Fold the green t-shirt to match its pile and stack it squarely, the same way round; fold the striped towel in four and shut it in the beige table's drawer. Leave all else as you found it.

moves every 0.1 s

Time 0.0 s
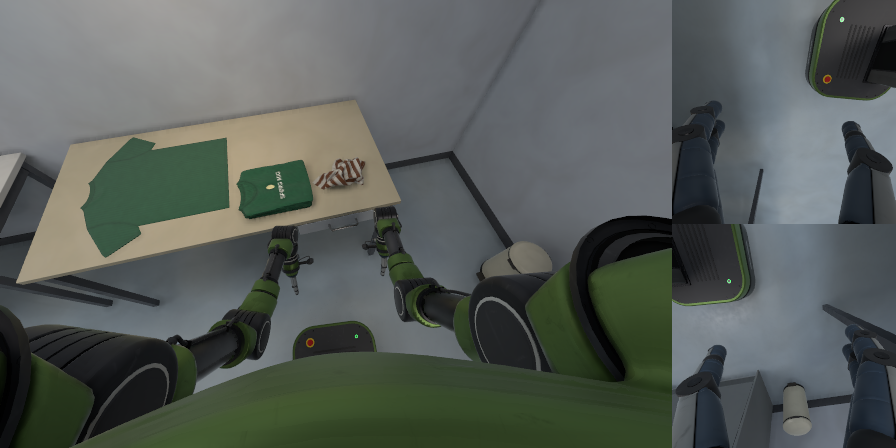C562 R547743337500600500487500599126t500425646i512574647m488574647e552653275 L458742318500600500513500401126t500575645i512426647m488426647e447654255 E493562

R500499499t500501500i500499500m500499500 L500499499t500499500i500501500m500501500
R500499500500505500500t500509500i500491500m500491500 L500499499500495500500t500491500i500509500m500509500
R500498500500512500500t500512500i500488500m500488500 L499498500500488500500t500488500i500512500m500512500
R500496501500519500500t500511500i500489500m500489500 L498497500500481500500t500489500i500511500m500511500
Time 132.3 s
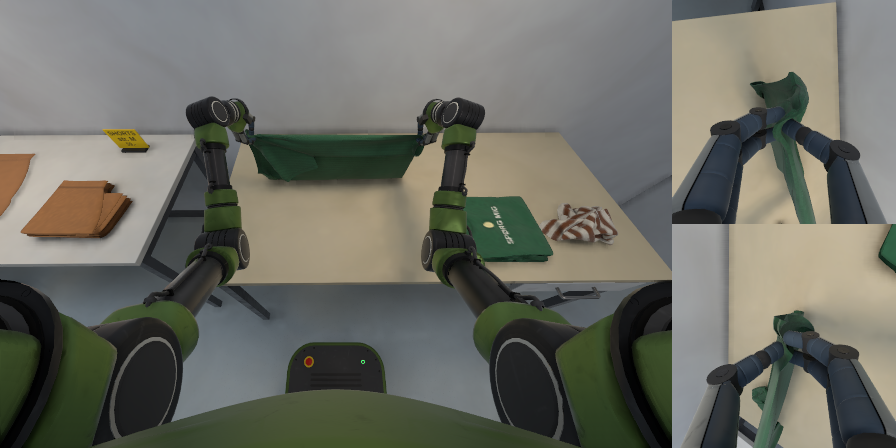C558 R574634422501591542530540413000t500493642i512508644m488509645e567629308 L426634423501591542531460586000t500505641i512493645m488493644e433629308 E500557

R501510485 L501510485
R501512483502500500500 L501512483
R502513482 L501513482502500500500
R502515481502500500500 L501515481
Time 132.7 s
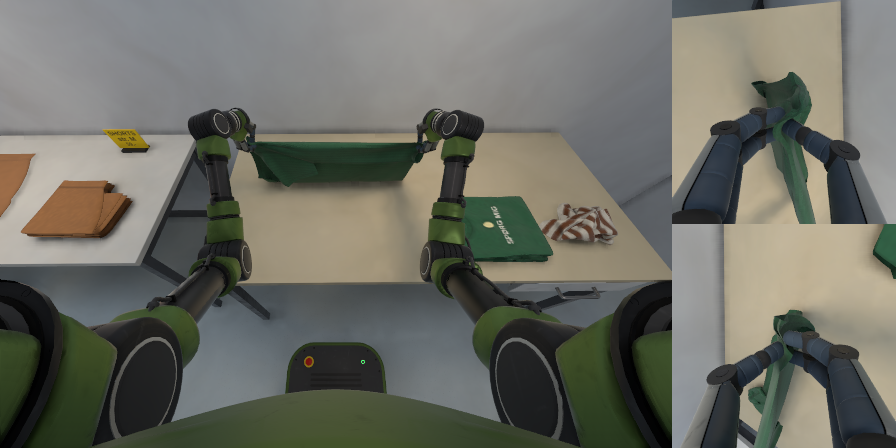C558 R575638417501590543530541414000t500493642i512508644m488509645e567634303 L426638418500590544531458585000t500505641i512493645m488493644e434634303 E500557

R502517480 L501517480
R501518478502500500500 L501518479502500500500
R501520477502500500500 L501520477502500500500
R501521476503500500500 L501521476503500500500
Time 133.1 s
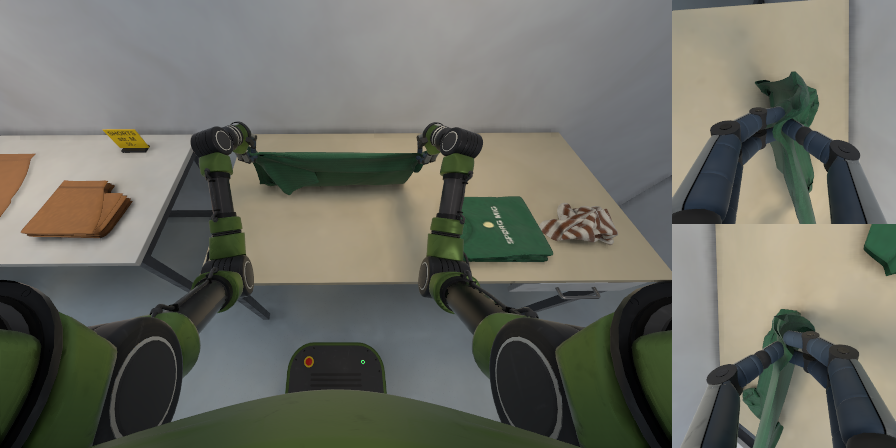C558 R575645411501589545530543415000t500493642i512508644m488509645e566640295 L426644411500589546531457585000t500505641i512493645m488493644e435640295 E500557

R502522475503500500500 L501522475503500500500
R502523474503500500500 L501523474503500500500
R502525473503500500500 L501525473503500500500
R501525473503500500500 L502526473503500500500
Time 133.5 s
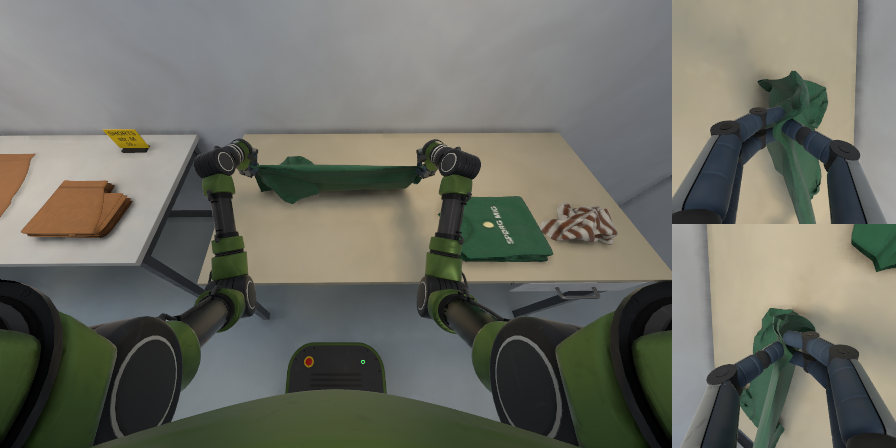C558 R576653403500587548530546417000t500493642i512508644m488509645e565647285 L427652403500587549531454583000t500505641i512493645m488493644e437647285 E500557

R502526472503500500500 L502526472
R502525472 L502525472502500500500
R502525472502500500500 L501525472502500500500
R501525472 L501525472
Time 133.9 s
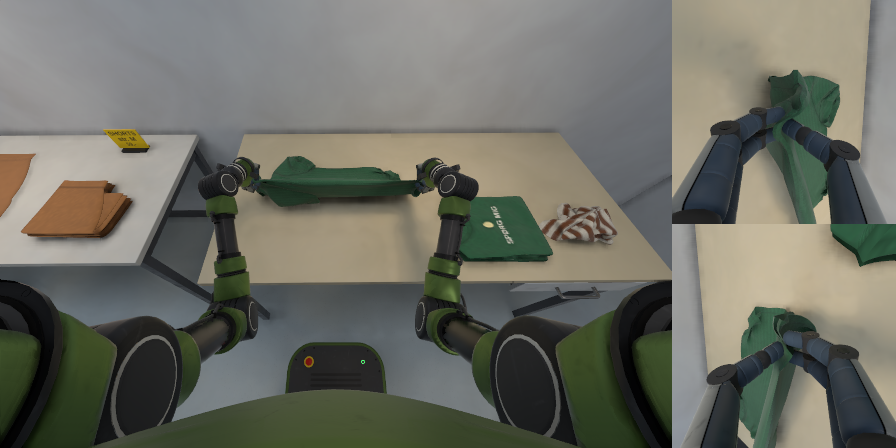C558 R576661394501586551530548418000t500493642i512508644m488509644e563652274 L428661394500586551531452582000t500505641i512493645m488493644e439652274 E500557

R501525471 L501524471
R502524471501500500500 L502524471501500500500
R502523470 L502523470
R502522470 L502523470
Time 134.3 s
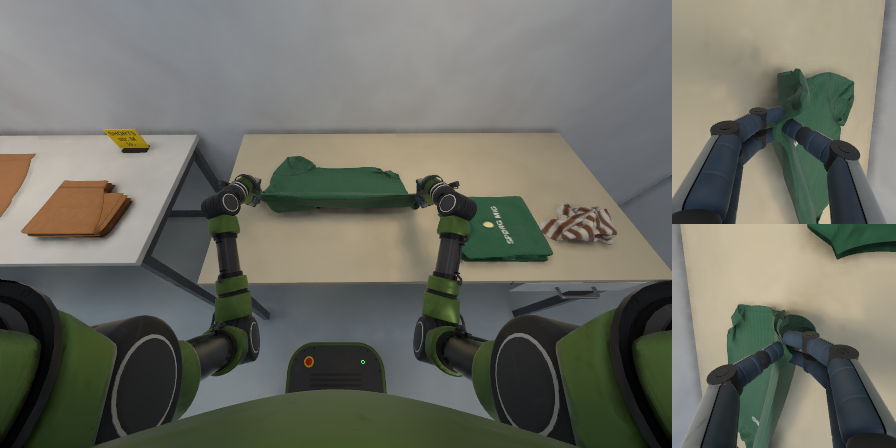C558 R577669385500586552530549418000t500493642i512508644m488509644e561655263 L428669385500586552531451581000t500505641i512493645m488493644e441655263 E500557

R502522470 L502522470
R502522470 L501522470
R502521471 L501521471
R502521471 L501521471
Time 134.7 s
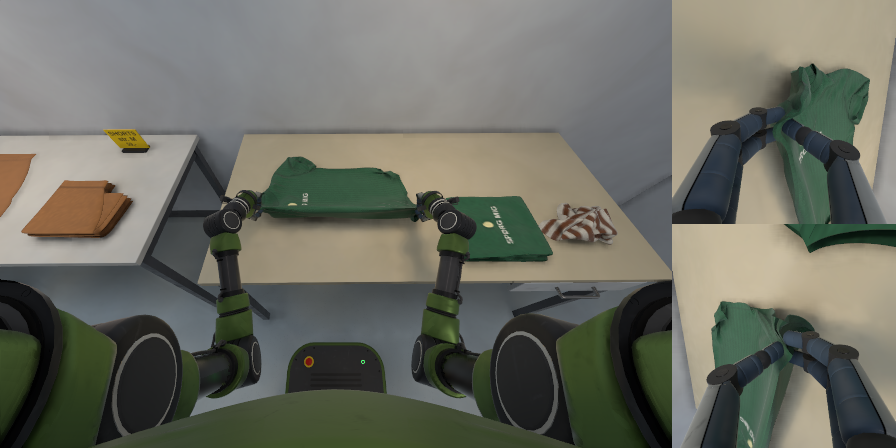C558 R577677375500586552530549418000t500493642i512508644m488509644e559657252 L429677376500586552531451581000t500505641i512493645m488493644e443657252 E500557

R501520472499500500500 L502520472499500500500
R501519472 L502519472
R502518473498500500500 L501518473498500500500
R502517474498500500500 L501518474
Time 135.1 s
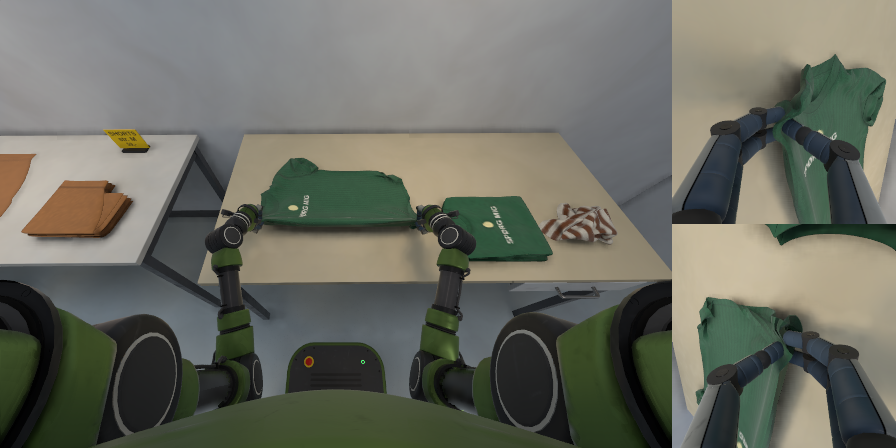C558 R578683366500586550530548418000t500493642i512508644m488509644e556658244 L429683367500586551531452582000t500505641i512493645m488493644e445658243 E500557

R502515476497500500500 L501516476497500500500
R501514476497500500500 L502514477497500500500
R501513478497500500500 L502513478497500500500
R501512479497500500500 L501512479497500500500
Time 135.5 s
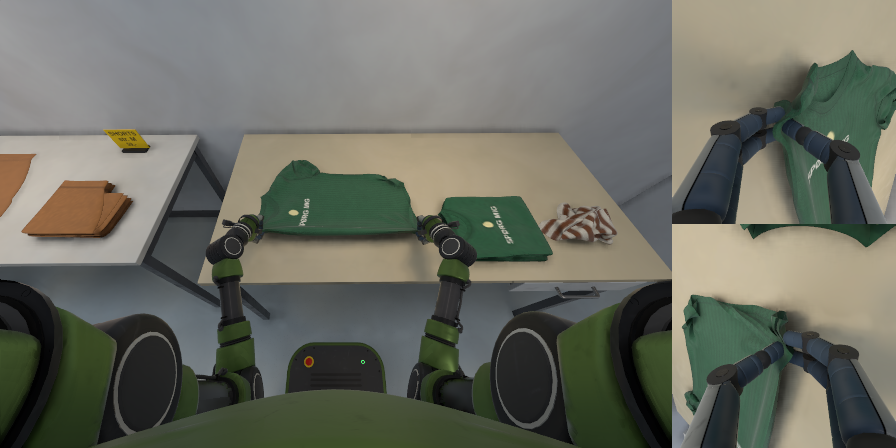C558 R578688359500588548530545416000t500493642i512508644m488509644e554658238 L430688359500588548531455583000t500505641i512493645m488493644e447658236 E500557

R501511481497500500500 L501511480497500500500
R501510481497500500500 L501510482497500500500
R501509483497500500500 L501509483497500500500
R501508484497500500500 L501507484497500500500
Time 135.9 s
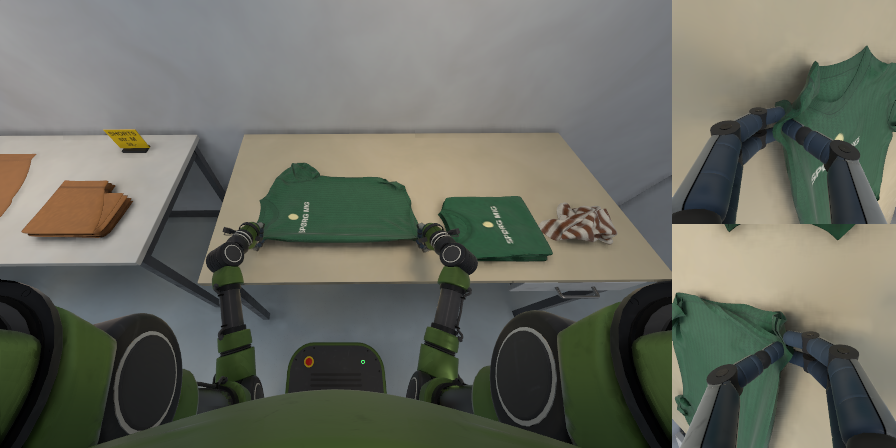C558 R579692353500590545530542415000t500493642i512508644m488509645e552657234 L430692354500589545531457585000t500505641i512493645m488493644e449657232 E500557

R501507486497500500500 L501507485
R501506488 L501506488498500500500
R501504491 L500504492
hold
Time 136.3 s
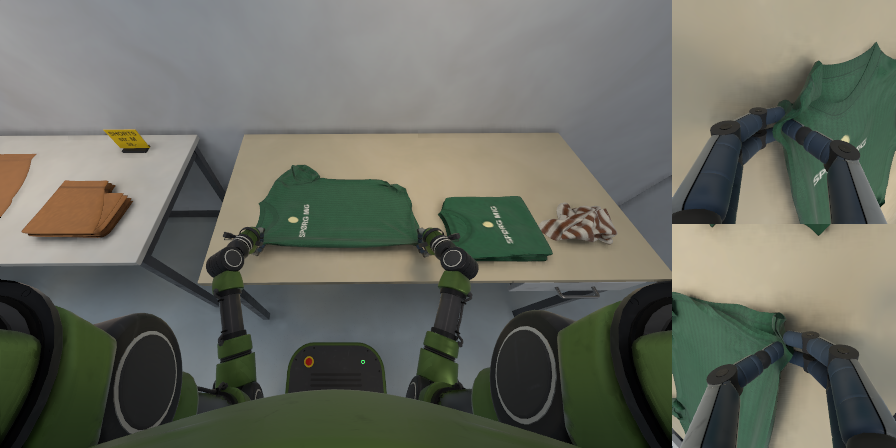C558 R579694350500590543530540414000t500493642i512508644m488509645e551657231 L430694350500590543531459586000t500505641i512493645m488493644e450657229 E500557

hold
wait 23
R499501497 L501502497
R497504495 L503504495
R496506494 L504506493
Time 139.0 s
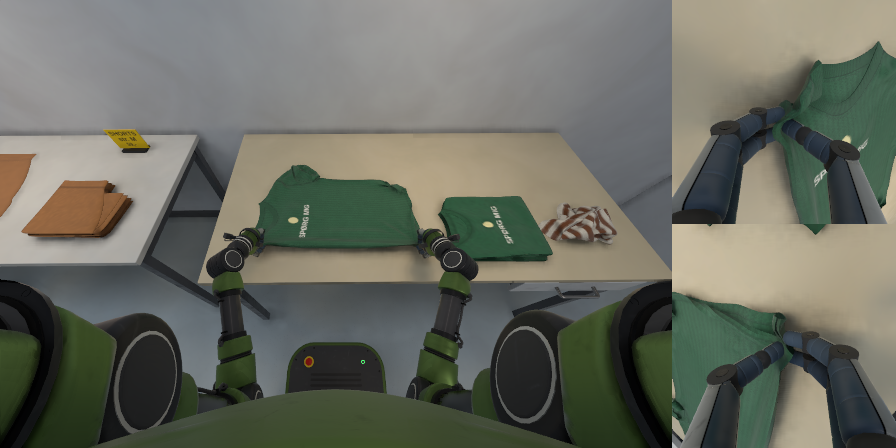C558 R579694349500591542530540414000t500493642i512508644m488509645e551657230 L431695350500590543531459586000t500505641i512493645m488493644e450657228 E500557

R496506493m500481491 L504506493
R497505494t500515492i500488494m500487494 L503505494t500487494i500512494m500511495
R498502494t500501500i500500499m500499500 L502503494t500501501i500500499m500499500
R499501495t500489503i500510502m500509502 L501501495t500513504i500490502m500489502
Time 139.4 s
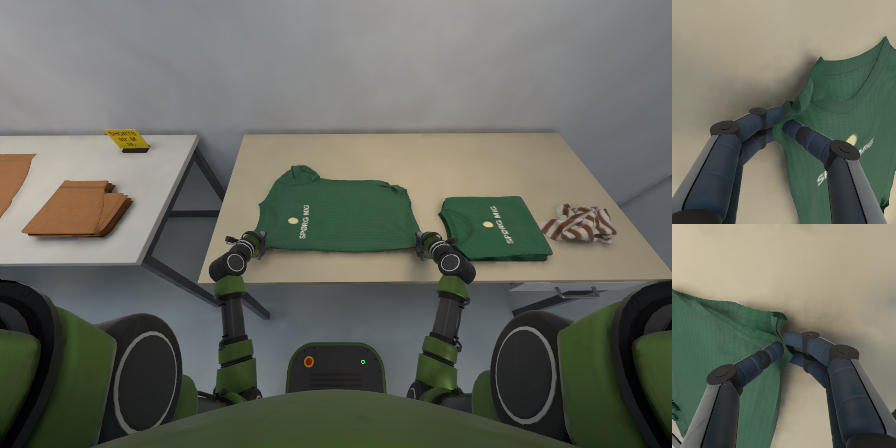C558 R578696347500591542530540414000t500492642i512509645m488509645e550657229 L432696348500590543531459586000t500506641i512492645m488493645e450656226 E500557

Rt500488504m500509502 L500499495t500513504m500490502
R500499496t500483503i500514502m500514501 L499499496t500519504i500485502m500485502
R500499496t500493501i500506501m500506500 L499499495t500507502i500494501m500494501
R500499495t500493500i500507500m500507500 Lt500508500i500492500m500492500
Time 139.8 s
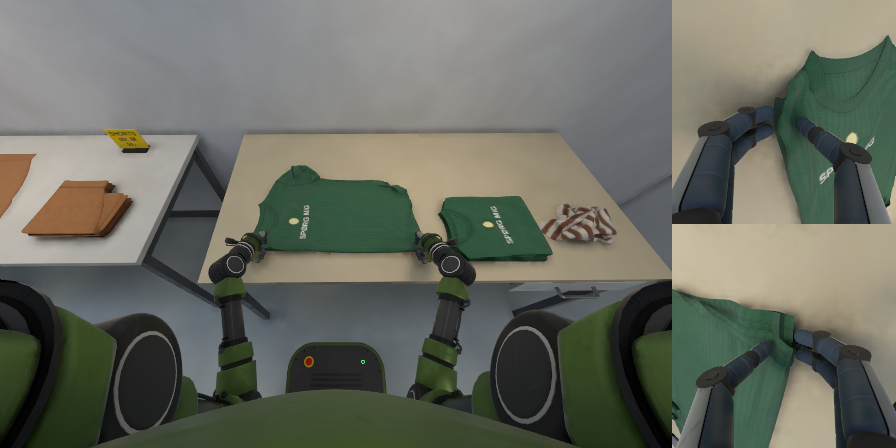C558 R578696346500591543530540414027t500477646i512521647m488521647e550657228 L432696347500590543531459586026t500523646i512479647m488480647e451656225 E500557

R500500495t500497500 L500499495t500502500i500497500m500496500
R500500495t500494500i500506500m500506500 L500500496t500506500i500493500m500492500
R500499495m500505500 L500499495t500504500i500495500m500493501
R500492495m500505500 L500493496m500492501
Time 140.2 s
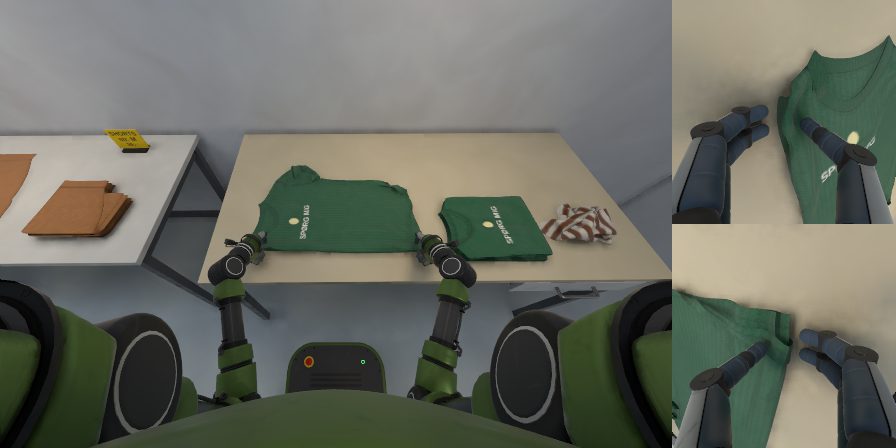C558 R578696345500591543530540414036t500472646i512526646m488525646e549656227 L432696346500590543531459586036t500527646i512474647m488476646e451656224 E500557

R500485496i500502500m500505501 L500486495m500492501
R500479497 L500480496
R500478497m500501500 L500477496m500501500
R500477496m500499500 L500477497
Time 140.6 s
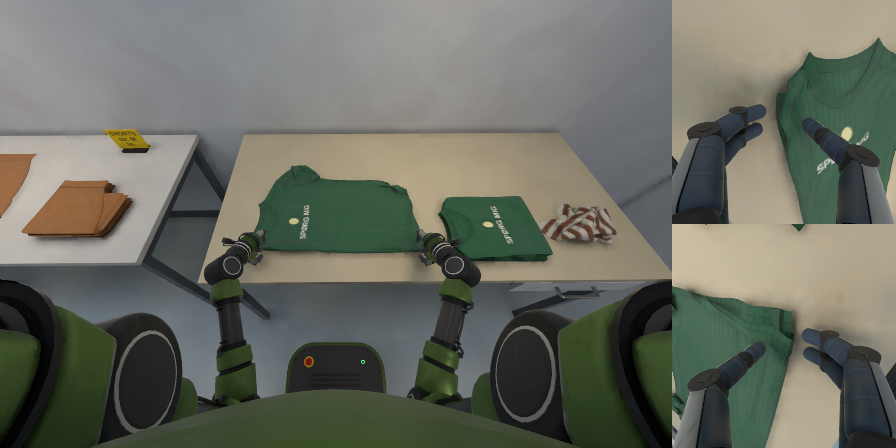C558 R578691344500591543530540414040t500471646i512528646m488529647e549656226 L432691344500590543531459586041t500529646i512472647m488469647e451656223 E500557

R500478498499500500500t500499500i500501500m500500499 L500477498499500500500t500501500i500499500m500502500
R500480507496501501500m500501500 L499480507496500499500
R500483518493502501500t500498500i500502500 L499483518493499499500t500502500i500498500m500499500
R501485526491502501500 L498486527490498499500
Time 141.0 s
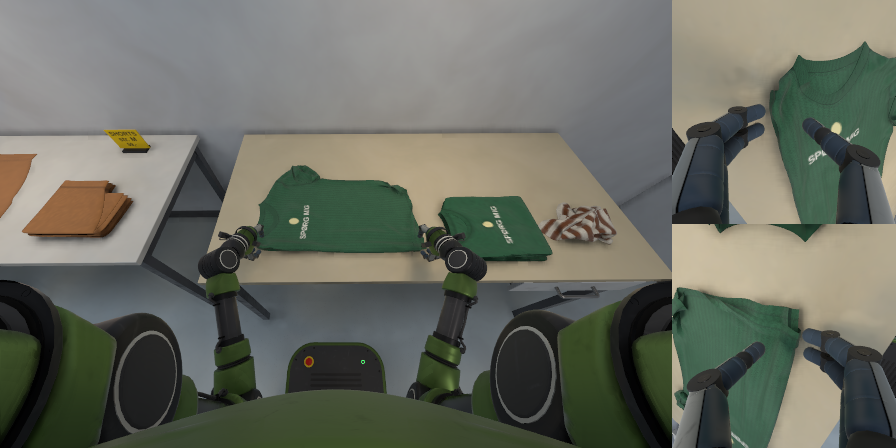C558 R578684346500592539530538412042t500470646i512529647m488529646e551657230 L432684346500592540531462587041t500530646i512471647m488471647e450657228 E500557

R502487530489502500500t500498500i500503500m500502500 L498487530489498500500t500503500i500498500m500498500
R502487530489502500500i500502500 L497487531489497500500i500498500
R501487529489503501500t500498500i500503500m500503500 L497487530489497500500t500503500i500497500m500498500
R501486528489503501500t500498500i500502500 L497486529489497499500i500498500m500498500
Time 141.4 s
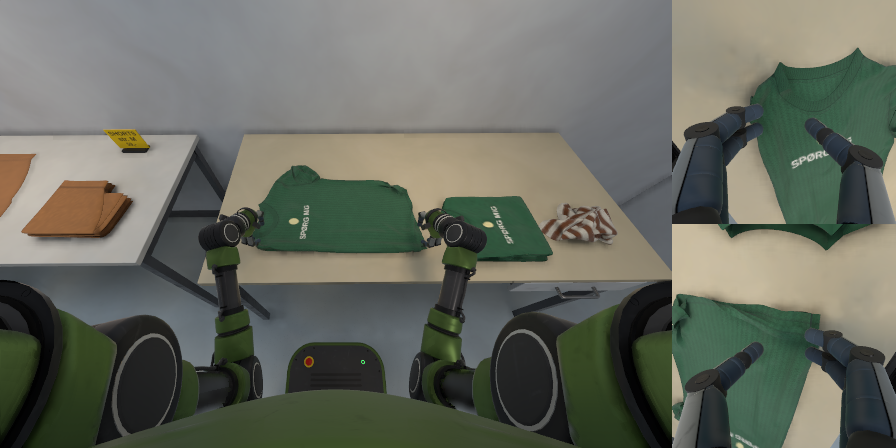C558 R578681355501596528527526407046t500468646i512531647m488531647e557658245 L431681356500596528528473592046t500532646i512469647m488469647e445658244 E500557

R501486529490503501500t500497500i500502500m500502500 L498486529489498499500t500502500i500498500m500497500
R501486530490502500500t500498500m500502500 L498486529489498499500i500498500
R501487530489502501500t500498500i500502500m500502500 L497487530489498500500t500502500i500497500m500497500
R501486529489503501500t500498500i500502500m500502500 L497487530489497500500i500498500
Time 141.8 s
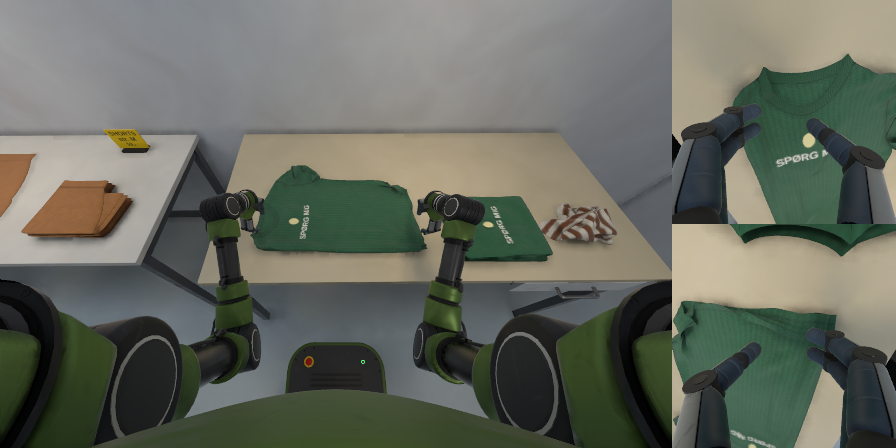C558 R578676365500599516524515404050t500466646i512533646m488533647e561656261 L430676365500599515525485596050t500534646i512467647m488467647e442656261 E500557

R502486529489503501500t500497500i500503500m500503500 L497487530489497500500t500503500i500498500m500498500
R502486529490503500500t500498500m500502500 L498486529490497499500i500498500
R501487528490502500500 L498487527490498499500
R501490519 L498490519
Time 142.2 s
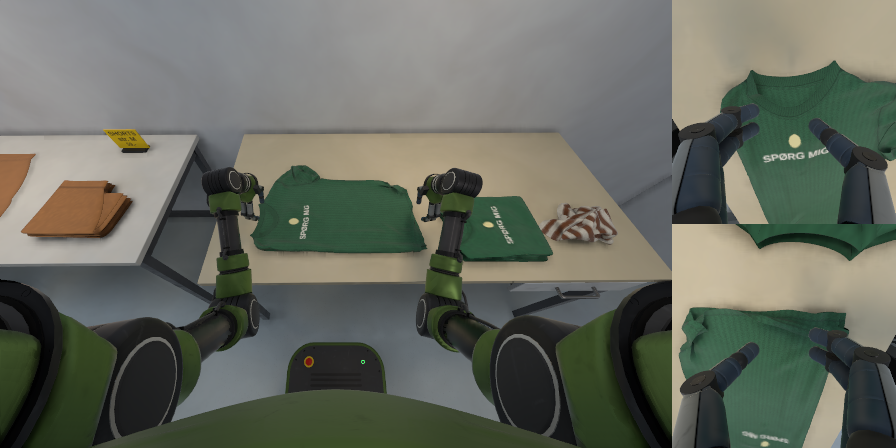C558 R579672374500600503521503402055t500463646i512535646m488535646e564651277 L429673375500600503522497597055t500537646i512465647m488465647e439651277 E500557

R500494510496501500500 L499494510
L500497502499500500500
L500498499
R500499498
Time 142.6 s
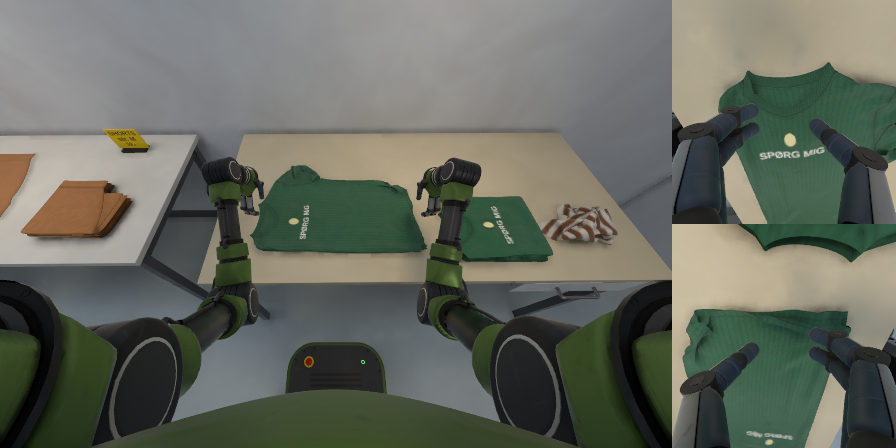C558 R579671376500600499520499402055t500463646i512536646m488535646e565649282 L429671377501600499522500598055t500537646i512464647m488465647e438649282 E500557

hold
B503500500
B510500500
B522499500
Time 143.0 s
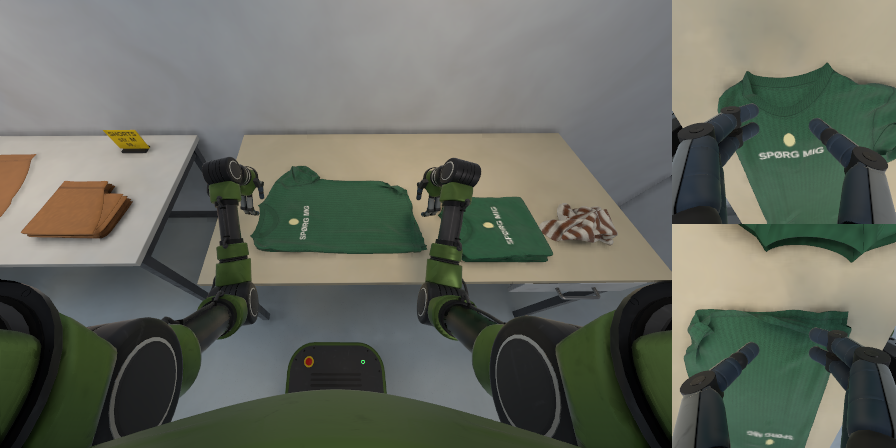C558 R579671377500600500520500402055t500463646i512536646m488535646e565649283 L429671378501600500522500598055t500537646i512464647m488465647e438649283 E500557

B533498499
B542498499
B548498499
B552497499
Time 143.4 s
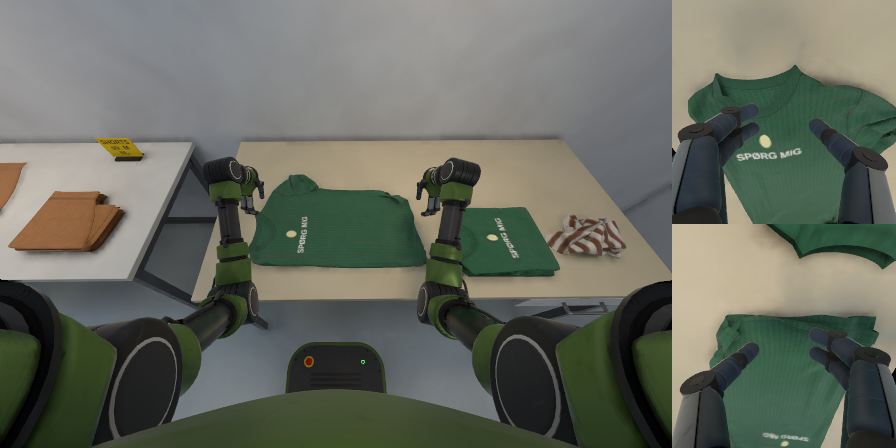C558 R579671377500600500520500402055t500463646i512536646m488535646e565649282 L429671378501600499522500598055t500537646i512464647m488465647e438649282 E500557

B552497499
B548498499
B542498499
B533498499
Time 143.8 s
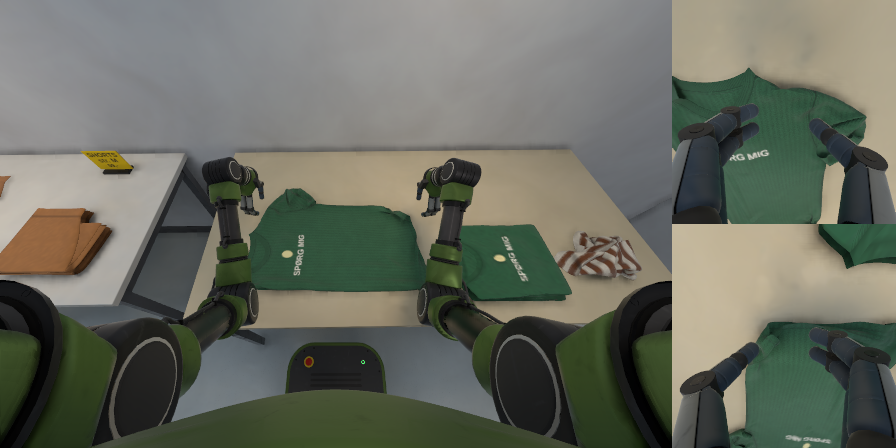C558 R579671376500600499520499402055t500463646i512536646m488535646e565649280 L429671377501600499522501598055t500537646i512464647m488465647e438649280 E500557

B523499500
B511500500
hold
hold
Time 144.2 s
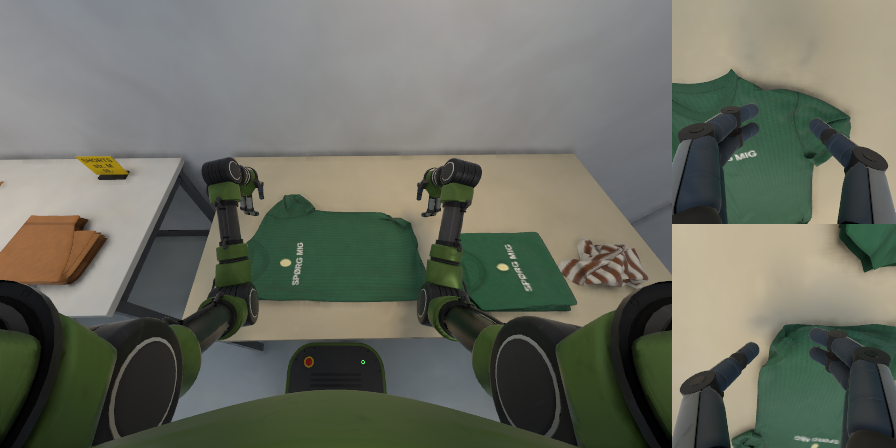C558 R579671375500600499520499402055t500463646i512536646m488535646e565649280 L429671376501600499522501598055t500537646i512464647m488465647e438649280 E500557

hold
hold
hold
hold
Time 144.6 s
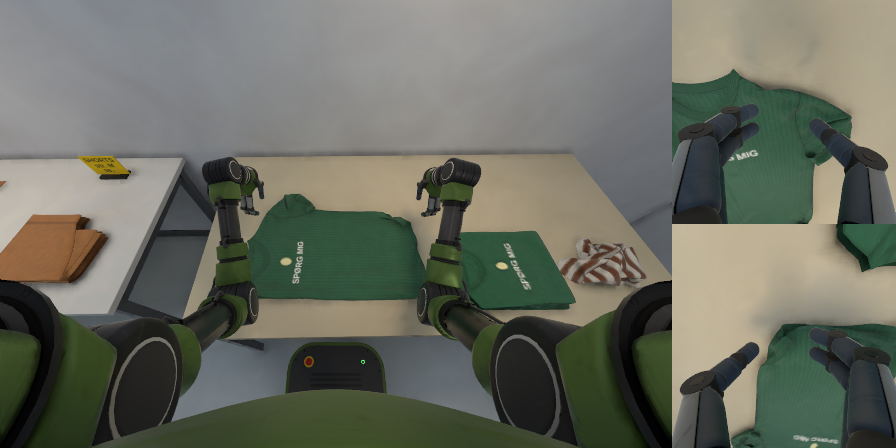C558 R579671377500600500520500402055t500463646i512536646m488535646e565649282 L429671378501600499522500598055t500537646i512464647m488465647e438649282 E500557

hold
hold
hold
hold
